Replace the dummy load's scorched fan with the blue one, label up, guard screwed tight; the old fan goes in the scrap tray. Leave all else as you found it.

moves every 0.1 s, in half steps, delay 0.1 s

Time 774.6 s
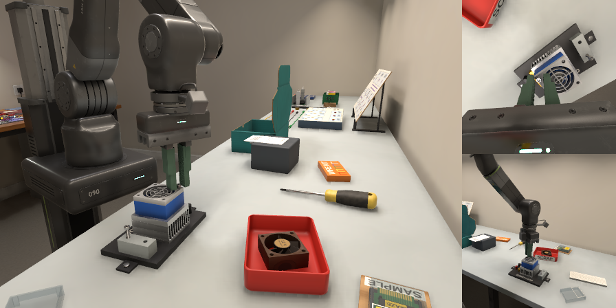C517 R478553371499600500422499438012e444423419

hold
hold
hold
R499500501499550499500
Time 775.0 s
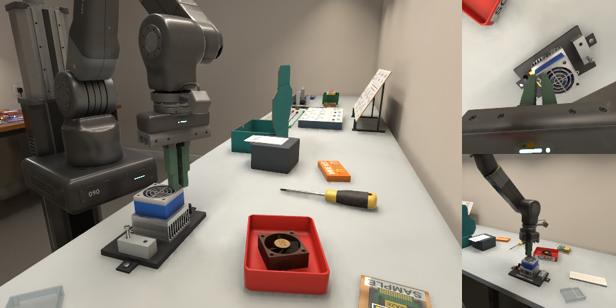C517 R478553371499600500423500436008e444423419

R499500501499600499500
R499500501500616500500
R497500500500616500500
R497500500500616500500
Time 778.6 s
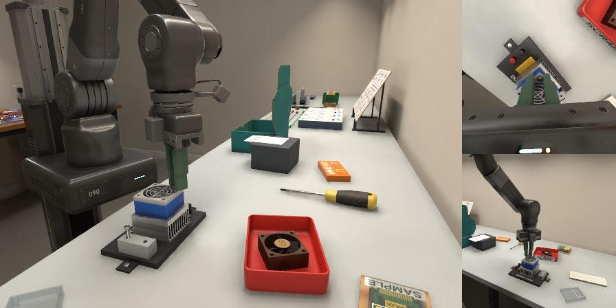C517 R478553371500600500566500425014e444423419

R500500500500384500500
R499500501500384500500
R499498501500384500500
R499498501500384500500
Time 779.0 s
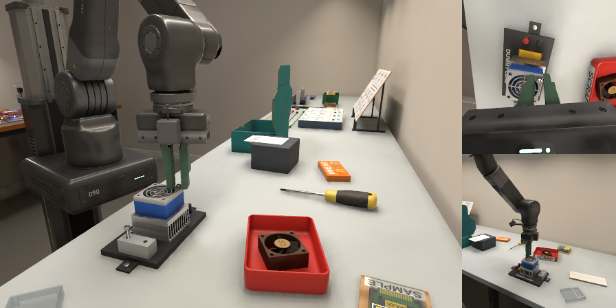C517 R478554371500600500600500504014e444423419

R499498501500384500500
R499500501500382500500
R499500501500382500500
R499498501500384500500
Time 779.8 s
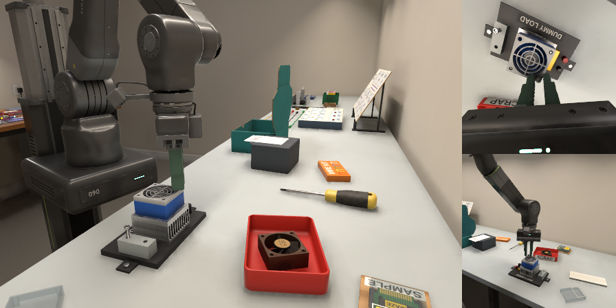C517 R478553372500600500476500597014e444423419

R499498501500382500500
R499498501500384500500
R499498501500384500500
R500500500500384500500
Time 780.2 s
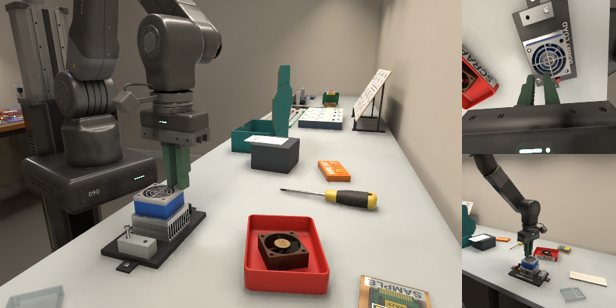C517 R478553372500600500409500542014e444423419

R500500500500384500500
R499498501500382500500
R499498501500390500486
R497498500500428500500
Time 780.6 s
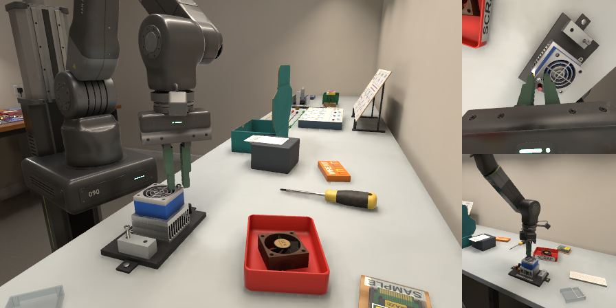C517 R478553372499600500410500457014e444423419

R497500500500466500500
hold
hold
hold
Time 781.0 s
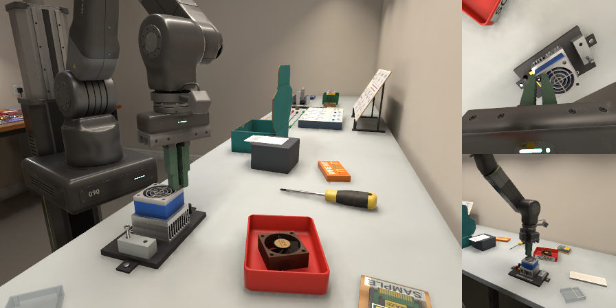C517 R478553371499600500423500436008e444423419

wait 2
R499500501500550500500
R499500501500600500500
R499500501500616500500
R497498500500616500500
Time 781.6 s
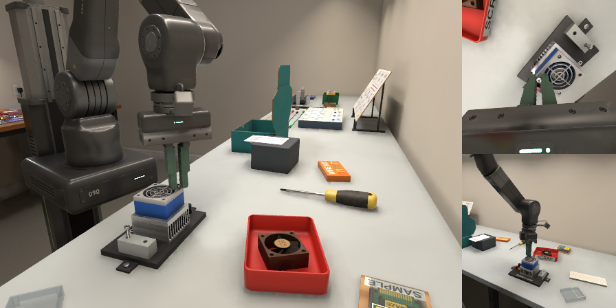C517 R478553372499600500405500468008e444423419

R497498500500616500500
R497498500500618500500
R497498500500618500500
R496498502499618501500
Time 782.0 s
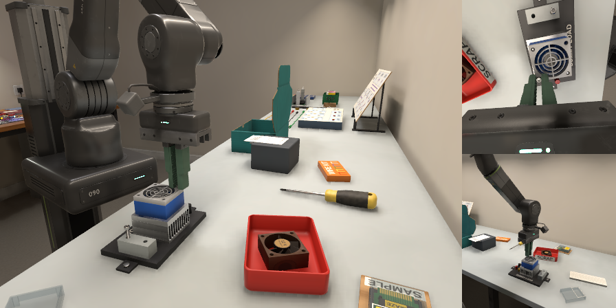C517 R478554371500600501416500554008e444423419

R496498502499618501500
R496498502500618500500
R496498502500618500500
R496498502500618500500
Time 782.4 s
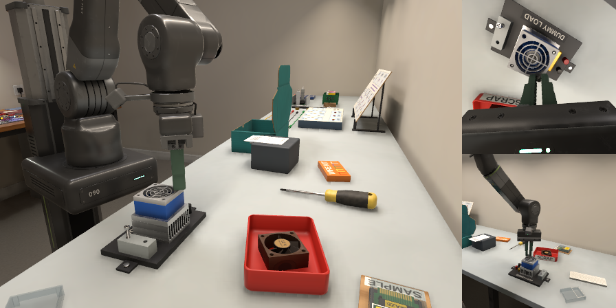C517 R478554371501600500490500599008e444423419

R496498502501618501500
R496498502501616501500
R496498502500616500500
R497498503500618500500
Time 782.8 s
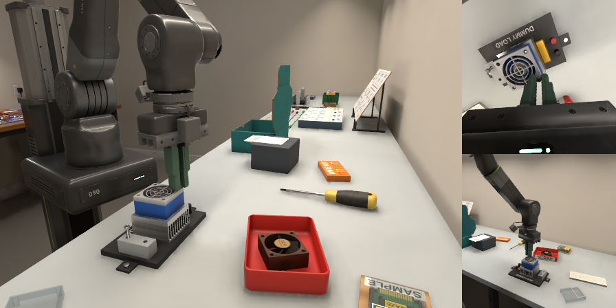C517 R478554371501600500571500570008e444423419

R496498504500618500500
R497498503500618500500
R497498503501618501500
R497498503501618501500
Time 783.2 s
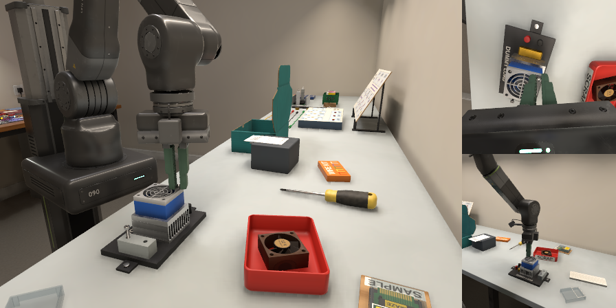C517 R478554371500600499599500488008e444423420

R497498503500618500500
R497498503500618500500
R497498503500618500500
R497498503500618500500
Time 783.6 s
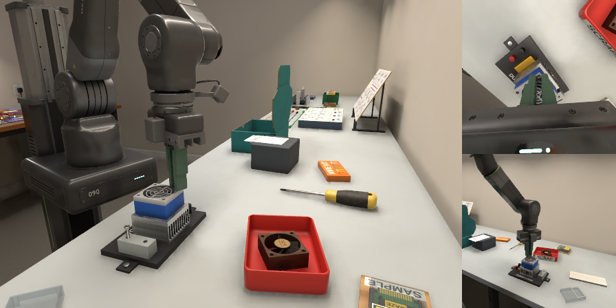C517 R478554371499600500552500415008e444423419

R497498503500616500500
R499498501500610500510
R499498501500574500506
R499498501500532500500
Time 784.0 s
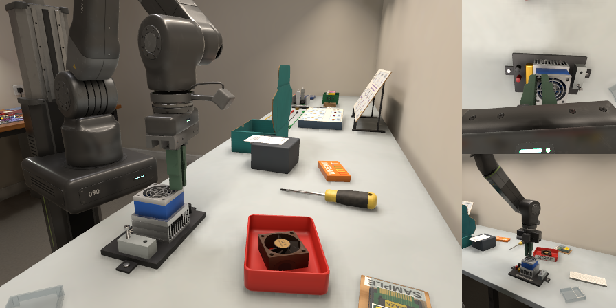C517 R478554371499600500468500405008e444423419

R499498501500506500500
R499498501500484500500
R499498501500442500500
R499498501499404499500
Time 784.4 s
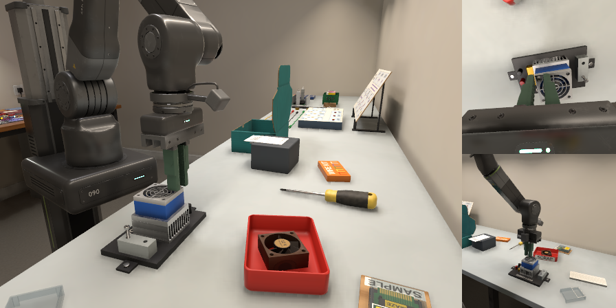C517 R478554371499600501460500408014e444423419

R499500501499388499500
R499500501500384500500
R500498500500382500500
R500498500500382500500
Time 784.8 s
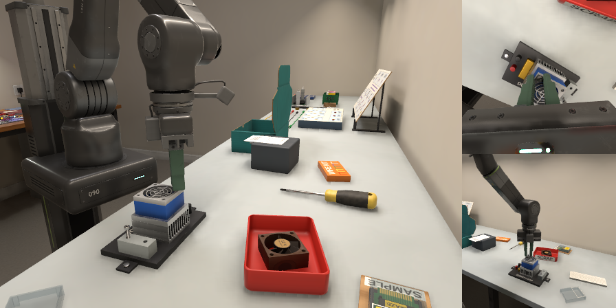C517 R478554371500600500537500407014e444423419

R499498501500384500500
R499500501500384500500
R499500501500384500500
R499498501500384500500
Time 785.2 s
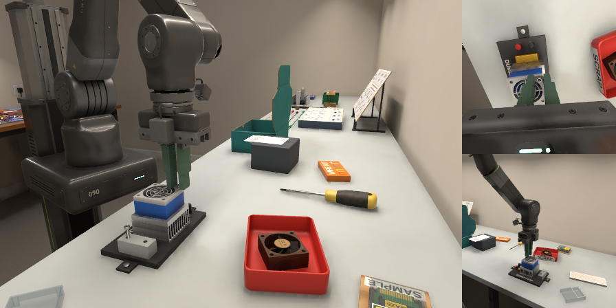C517 R478553371500600500596500471014e444423420

R499498501500382500500
R499498501500382500500
R499500501500384500500
R499500501500384500500
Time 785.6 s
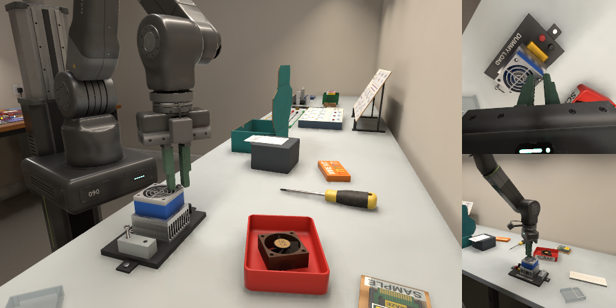C517 R478553371500600500583500556014e444423420

R499498501500384500500
R499498501500384500500
R499498501500382500500
R499500501500382500500
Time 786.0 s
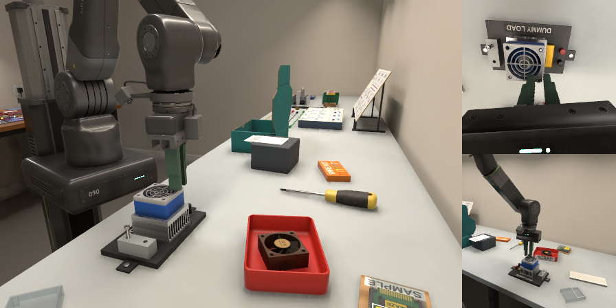C517 R478553372500600500509500600014e444423419

R499500501500384500500
R500498500500384500500
R500498500499384499500
R499500501499384499500
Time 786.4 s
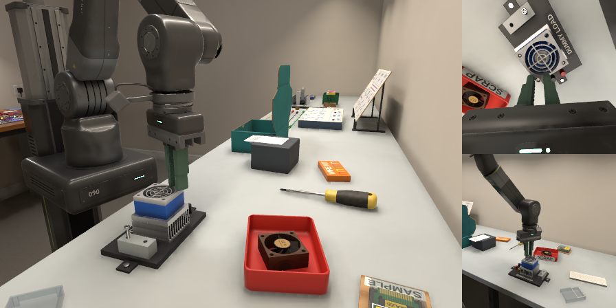C517 R478553371500600501428499570014e444423419

R497498503500382500500
R499498501500382500500
R499498501500384500500
R499500501500392500486
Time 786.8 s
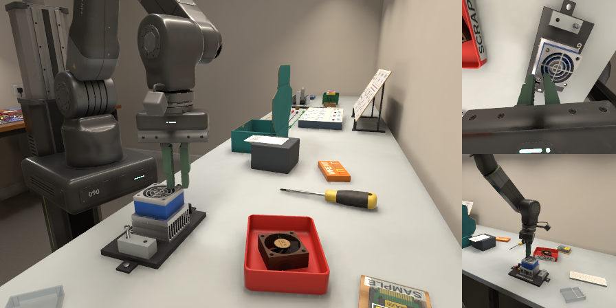C517 R478553372500600500401500488014e444423419

R499500501500426500500
R497500500500466500500
R497498500500490500500
hold
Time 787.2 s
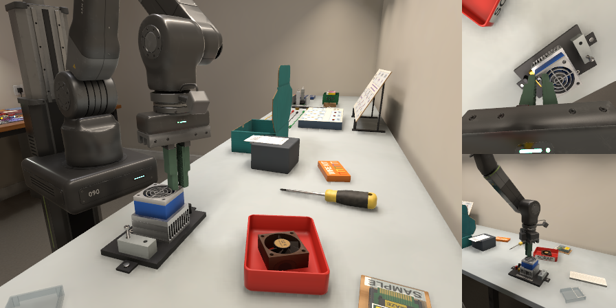C517 R478554372500600500423500437008e444423419

hold
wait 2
R499498501500550500500
R499498501500600500500
R499498501500616500500
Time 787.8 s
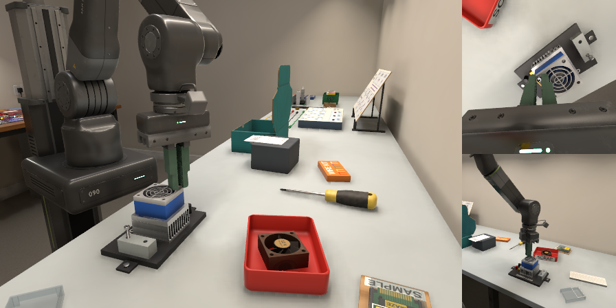C517 R478554372500600501414500448008e444423419

R497498500500616500500
R497498500500618500500
R497498500500618500500
R497498500499618501500
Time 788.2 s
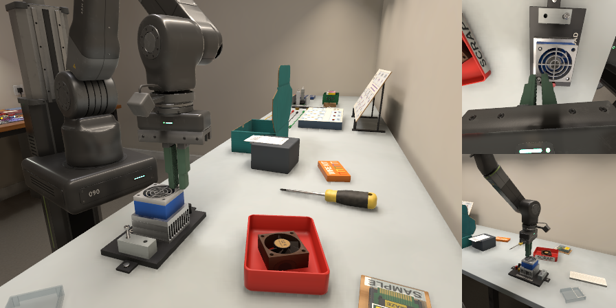C517 R478554372500600501406500534008e444423419

R497498500499618501500
R496498502500616500500
R496498502500616500500
R496498502500618500500
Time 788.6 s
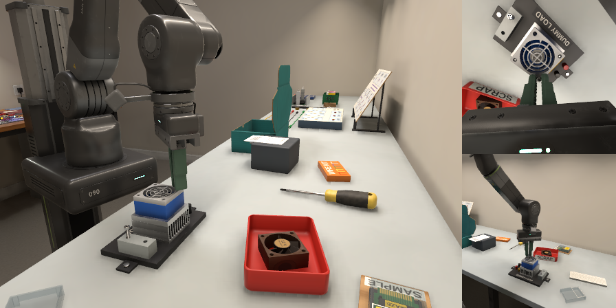C517 R478554371501600500457500591008e444423419

R496498502501618501500
R494498503501618501500
R494498503500618500500
R494498503500618500500
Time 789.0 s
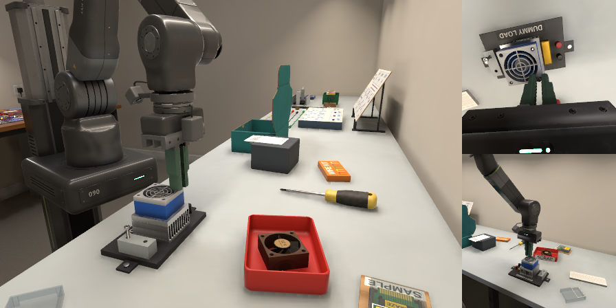C517 R478554371501600500554500584008e444423419

R496498504501618501500
R496498504501618501500
R496498504501618501500
R496498504501618499500
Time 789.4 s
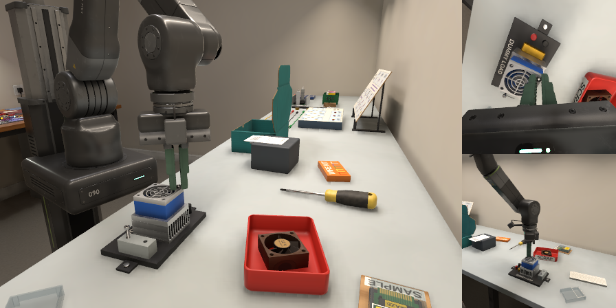C517 R478554371500600499598500521008e444423420

R497498503501618499500
R497498503500618500500
R499498504501618501500
R499498504500616500500
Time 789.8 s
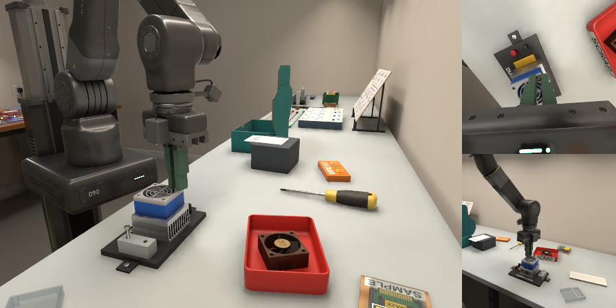C517 R478554371500600499570500429008e444423419

R499498504500616500500
R500498503500618500500
R499498501500612500510
R499498501500574500506
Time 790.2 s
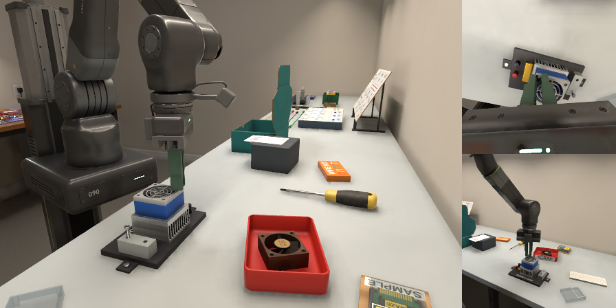C517 R478554371499600500488500401008e444423419

R499496501500532500500
R499496501500504500500
R499496501500484500500
R499498501500444500500
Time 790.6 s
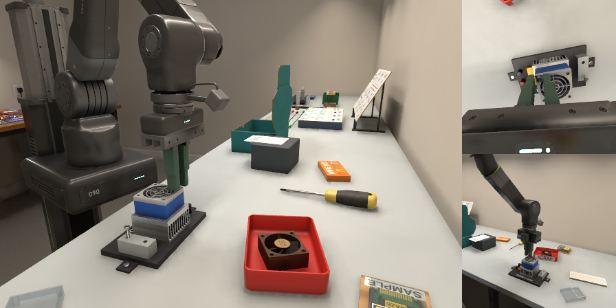C517 R478554371499600500456500410014e444423419

R499500501500404500500
R499500501500386500500
R499500501501384499500
R499498501501384499500
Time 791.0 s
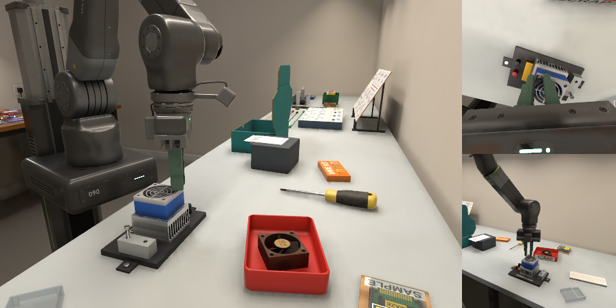C517 R478554371499600500516500401014e444423419

R500498500500382500500
R499498501500382500500
R499500501500384500500
R499500501500384500500
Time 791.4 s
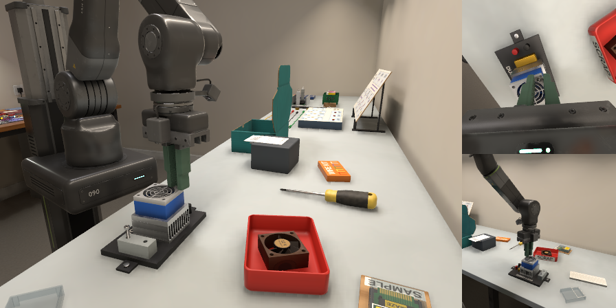C517 R478553371500600500587500451014e444423419

R499500501500384500500
R499498501500384500500
R499498501500384500500
R499498501500382500500
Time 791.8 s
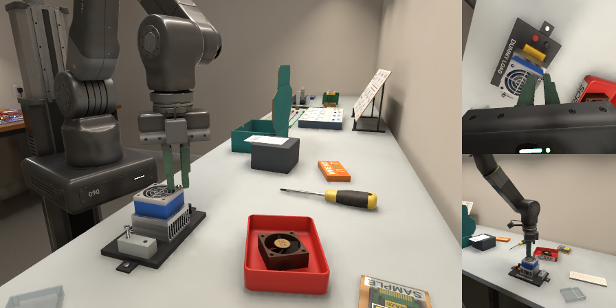C517 R478554371500600500593500536014e444423420

R500498500500382500500
R500498500500384500500
R499500501500384500500
R499500501500384500500
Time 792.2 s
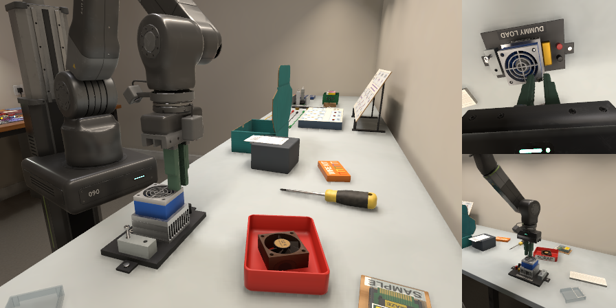C517 R478553371500600500531500595014e444423419

R499500501500384500500
R499498501500384500500
R499498501500382500500
R499498501500382500500
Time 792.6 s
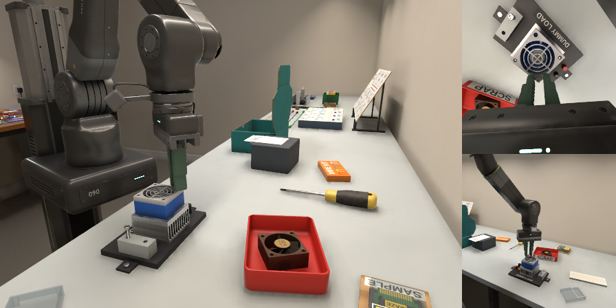C517 R478554371500600500446500584014e444423419

R499500501500384500500
R499500501500384500500
R499498501500384500500
R499498501500384500500
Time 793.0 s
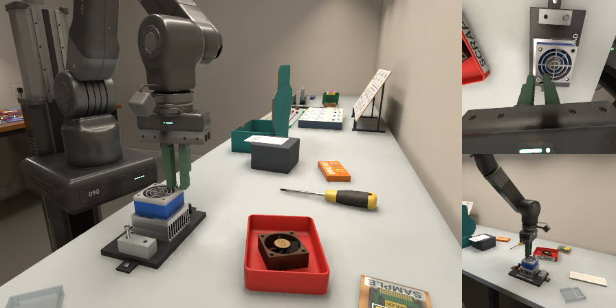C517 R478554371500600500401500510014e444423419

R499498501501390499486
R499500501501426499500
R497500500500466500500
hold
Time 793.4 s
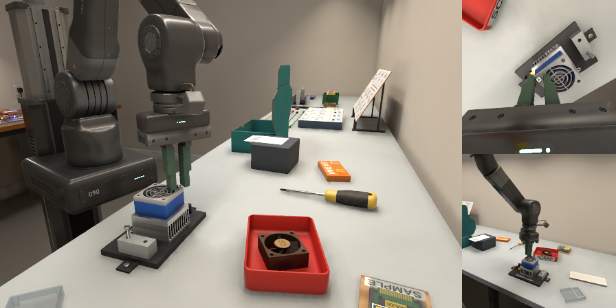C517 R478554372500600501420500440008e444423419

R499498501499498499500
hold
R499500501500500500500
hold
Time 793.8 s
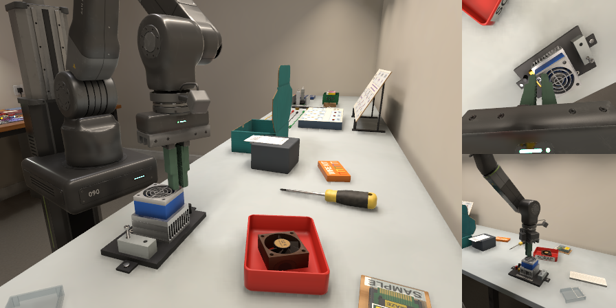C517 R478553372500600500423500436007e444423419

hold
R499500501500550500500
R499500501500600500500
R499500501500616500500
R497500500500618500500
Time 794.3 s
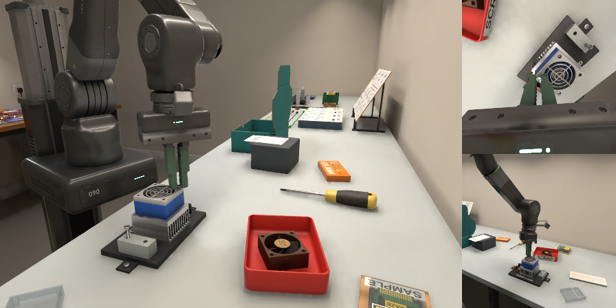C517 R478553372500600500405500468007e444423419

R497500500500618500500
R497500500500618500500
R497498500500618500500
R497498500501618501500
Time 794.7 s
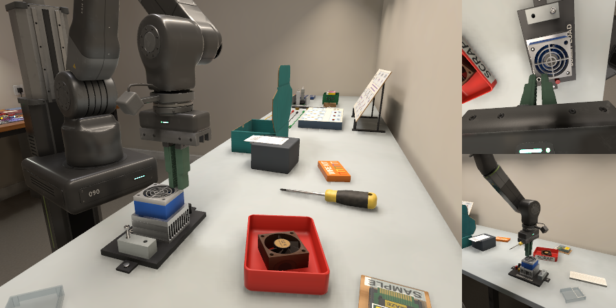C517 R478553372501600500416500554007e444423419

R496498502501618501500
R496498502500616500500
R496498502499616501500
R496498502501618501500
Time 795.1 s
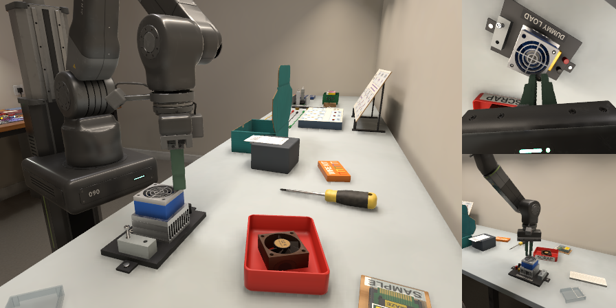C517 R478554371501600500490500599007e444423419

R494498503501618501500
R494498503500618500500
R494498503500618500500
R496498504501618501500
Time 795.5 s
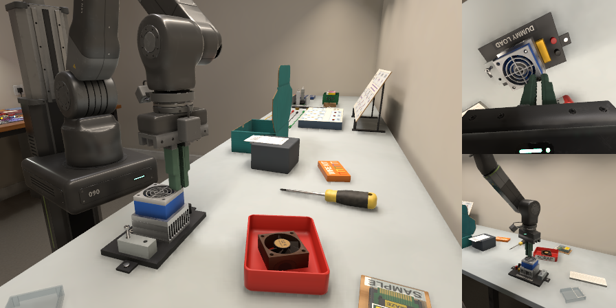C517 R478554371501600499571500570007e444423420

R496498504501618501500
R496498504501618501500
R496498504501618499500
R497498503501618499500
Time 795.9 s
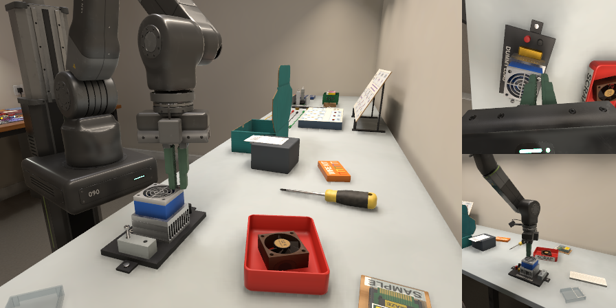C517 R478554371500600499600500499007e444423420

R497498503501618501500
R499498504501616501500
R499498504500616500500
R499498504500618500500
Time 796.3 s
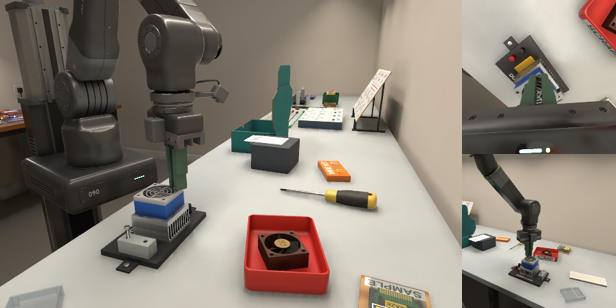C517 R478554371499600500553500415007e444423419

R500498503500618500500
R499498501500610500510
R499498501500574500506
R499498501500534500500
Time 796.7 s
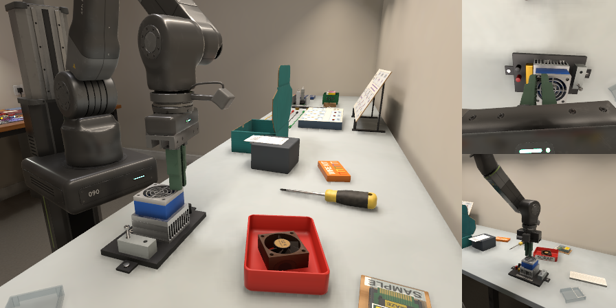C517 R478554371499600500469500405007e444423419

R499498501500512500500
hold
hold
hold
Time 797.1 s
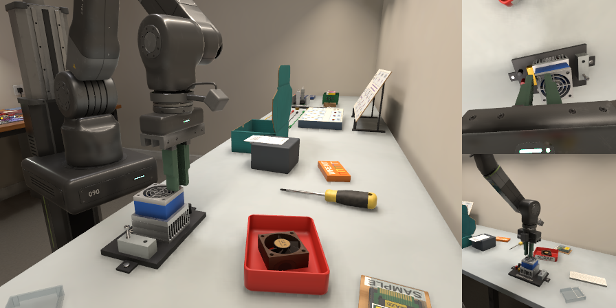C517 R478553371499600500454500411017e444423419

hold
hold
hold
hold
R499494501500494500500
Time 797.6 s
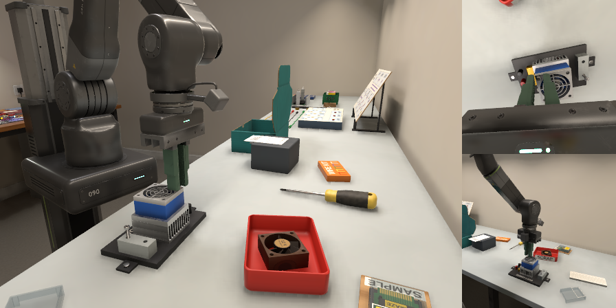C517 R478553371499600500454500411013e444423419

R497488500500484500500
R496482496499462499500
R491480492499440499500
R488482489500418500500
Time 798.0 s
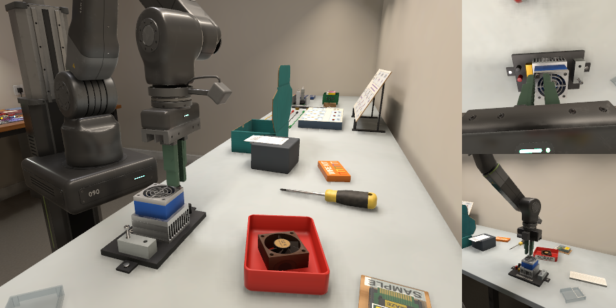C517 R477551371500600500474500403013e443423420

R487488488500402500509
R485492486500394500500
R484494488500394500500
R484496485500394500500
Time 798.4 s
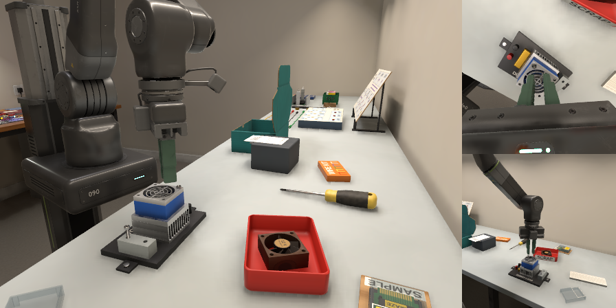C517 R474548368500600500546500411013e440422420

R484498485500394500500
R484500485500394500500
R484500485500392500500
R484498485500392500500
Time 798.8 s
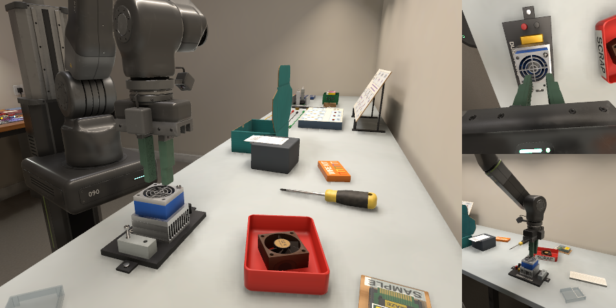C517 R471548364500600500596500472022e439422419

R484498485500394500500
R484500485499394501500
R484500485499394501500
R483498486500394500500
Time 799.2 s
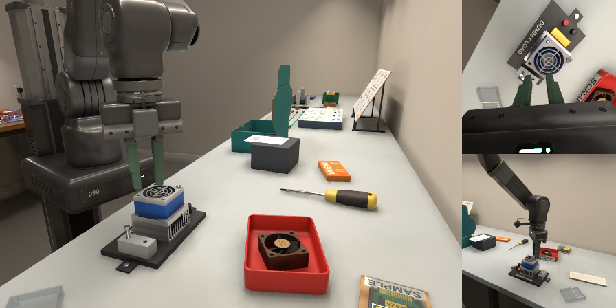C517 R468548361500600500591500541022e438422417

R483498486500394500500
R484500485500394500500
R484500485500392500500
R484502485500392500500
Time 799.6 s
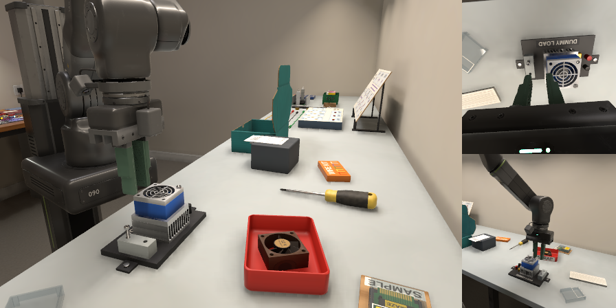C517 R464548357500600500523500597022e436422415

R485504486500396500500
R487512488500406500500
R488520492499418499500
R491530495499442499500
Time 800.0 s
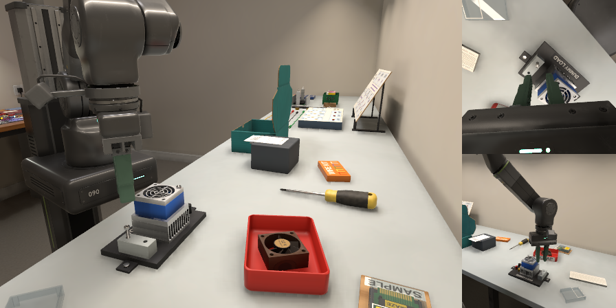C517 R461551354500600501451500587022e436423412

R494538497500468500500
R497534500500486500500
R499524501
R499510501
